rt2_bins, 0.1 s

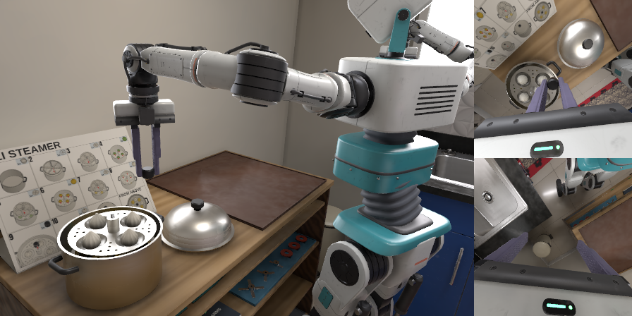R 300 -350 396, 0 0 -100, 34 94 0, 128. L 232 642 250, 0 -1 -100, -16 -99 1, 29. Base. Camera -519 868 558, 80 -51 -33, -52 -85 5

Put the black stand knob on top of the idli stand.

0 128 128 128 128 128 128 0 120 146 131 128 128 146 254 128 128 128
